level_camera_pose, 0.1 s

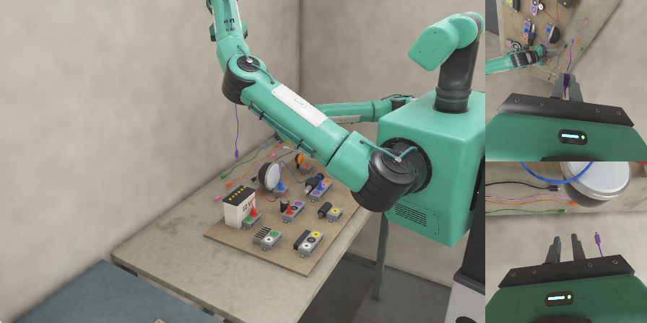R 52 703 1502, -74 64 22, -29 0 -96, 22. L -50 327 1377, 8 97 25, -96 0 29, 11. Base. Camera 1740, -3 46 89, 100 6 0
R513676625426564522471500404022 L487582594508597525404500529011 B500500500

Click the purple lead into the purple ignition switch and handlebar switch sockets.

L487582594507597525404500529000
